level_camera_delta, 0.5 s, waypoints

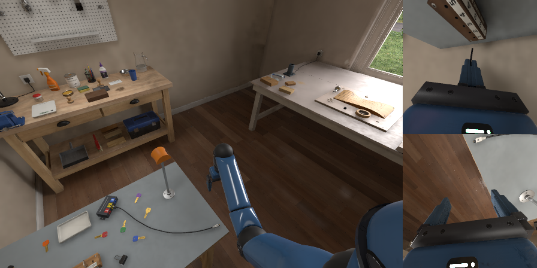R 86 748 496, 0 100 0, -96 0 -28, 94. L -816 792 -38, -79 62 6, -8 0 -100, 3. Base. Camera 900, 0 65 76, 100 0 0

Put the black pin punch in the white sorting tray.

R500500500 L559481604534455467497
